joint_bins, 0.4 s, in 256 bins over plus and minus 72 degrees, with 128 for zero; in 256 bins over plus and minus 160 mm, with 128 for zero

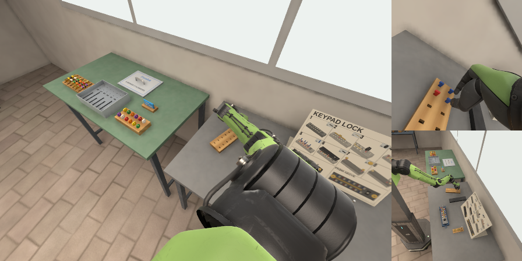R joints 11 43 52 -73 84, 344 -654 69, -16 -5 -99, -15 -99 8, 4, tips 15 33 124, 16 61 126, 6 44 74, -10 40 66. Torso joints 902. Base. Head -46 52. Camera 102 -55 800, 43 -45 -78, -72 -70 0

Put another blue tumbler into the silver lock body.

127 128 129 128 129 10 128 128 128 128 128 128 128 128 128 128 128 128 128 128 128 128 128 128
